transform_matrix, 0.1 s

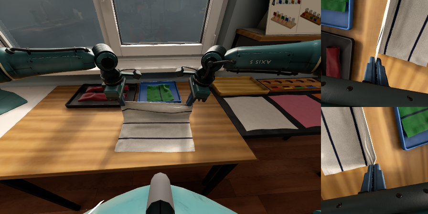R 516 -126 118, 19 17 -97, 98 0 20, 2. L 517 164 118, 19 0 -98, -98 0 -19, 2. Base. Head 0 41. Camera 114 0 447, 75 0 -66, 0 -100 0
right matrix: -0.031 0.980 0.194 0.516 0.986 -0.002 0.166 -0.126 0.163 0.197 -0.967 0.118; gripper: 0.002
left matrix: 0.000 -0.981 0.195 0.517 -1.000 -0.001 -0.002 0.164 0.002 -0.195 -0.981 0.118; gripper: 0.002
base: 0.000 0.000 0.000
head: -0.001 0.722

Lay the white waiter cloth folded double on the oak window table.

right matrix: -0.035 0.975 0.219 0.505 0.986 -0.002 0.166 -0.126 0.162 0.222 -0.961 0.107; gripper: 0.000
left matrix: 0.000 -0.975 0.220 0.505 -1.000 -0.001 -0.002 0.164 0.002 -0.220 -0.975 0.108; gripper: 0.000
